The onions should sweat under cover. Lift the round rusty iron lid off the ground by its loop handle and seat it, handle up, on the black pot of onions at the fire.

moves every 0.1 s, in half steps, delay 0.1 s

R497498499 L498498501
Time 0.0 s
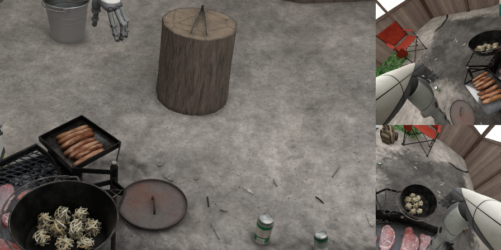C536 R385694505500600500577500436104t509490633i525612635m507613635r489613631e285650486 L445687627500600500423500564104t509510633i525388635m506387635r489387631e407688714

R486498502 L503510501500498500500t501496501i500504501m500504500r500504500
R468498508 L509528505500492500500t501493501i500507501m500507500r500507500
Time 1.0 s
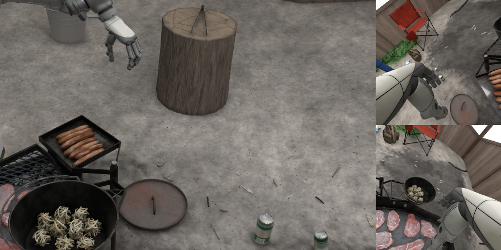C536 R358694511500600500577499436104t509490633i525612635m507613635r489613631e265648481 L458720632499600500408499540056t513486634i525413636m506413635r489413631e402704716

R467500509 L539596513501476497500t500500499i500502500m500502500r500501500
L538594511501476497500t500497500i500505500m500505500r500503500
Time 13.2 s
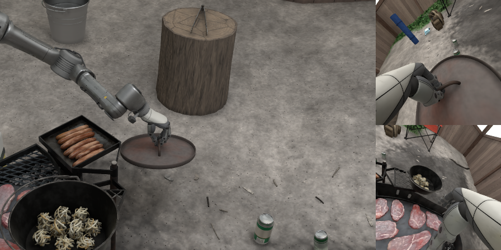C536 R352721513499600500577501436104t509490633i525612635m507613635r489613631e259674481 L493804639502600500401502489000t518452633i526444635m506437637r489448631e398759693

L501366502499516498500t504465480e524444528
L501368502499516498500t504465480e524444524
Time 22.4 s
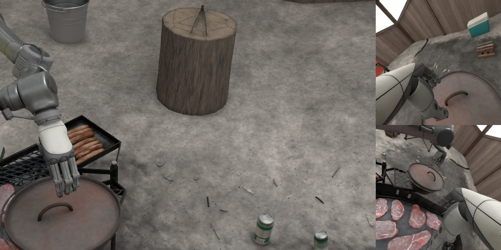C536 R352721513500600500577500436104t509490633i525612635m507613635r489613631e259674481 L432721489507599490447512584070t512492635i525405636m506406636r489405632e393705595

L476446544
L479458536e520490519
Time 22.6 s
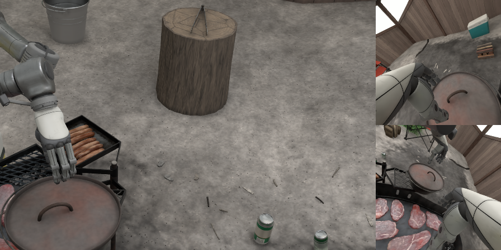C536 R352720513500600500577500436104t509490633i525612635m507613635r489613631e259674481 L429715493507599490447512584074t511494634i525404636m506404636r489403632e397704598

L482468528e513492514
L489480518e506496508
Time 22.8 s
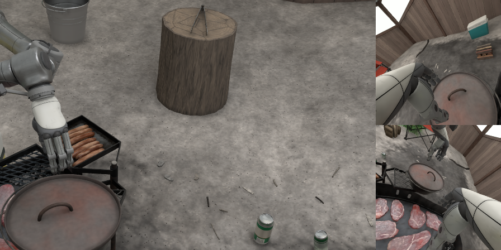C536 R352720513500600500577500436104t509490633i525612635m507613635r489613631e259673481 L427711496507599490447512584074t511494634i525404636m506404636r489403632e399704601

Le502496504
hold
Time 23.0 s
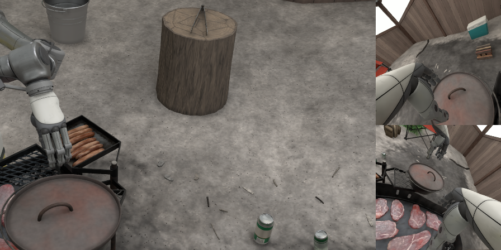C536 R352721513500600500577500436104t509490633i525612635m507613635r489613631e259674481 L426709498507599490447512584074t511494634i525404636m506404636r489403632e400703602

hold
hold
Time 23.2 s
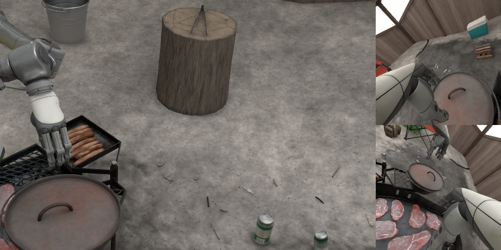C536 R352720513500600500577500436104t509490633i525612635m507613635r489613631e259674481 L426709498506599490447512584074t511494634i525404636m506404636r489403632e401703603

hold
hold
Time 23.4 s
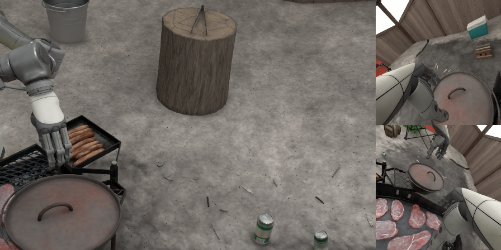C536 R352721513500600500577500436104t509490633i525612635m507613635r489613631e259674481 L426710498506599490447511584074t511494634i525404636m506404636r489403632e401703602

L500498504
hold
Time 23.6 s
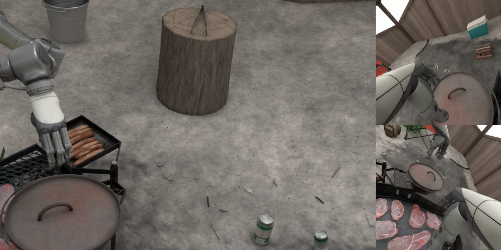C536 R352721513500600500577500436104t509490633i525612635m507613635r489613631e259674481 L426710498506599490447511584074t511494634i525404636m506404636r489403632e401703602

hold
L499498503
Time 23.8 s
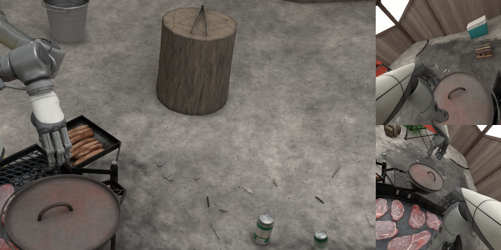C536 R352721513500600500577500436104t509490633i525612635m507613635r489613631e259674481 L426710498506599491447511584074t511494634i525404636m506404636r489403632e401703603

hold
hold
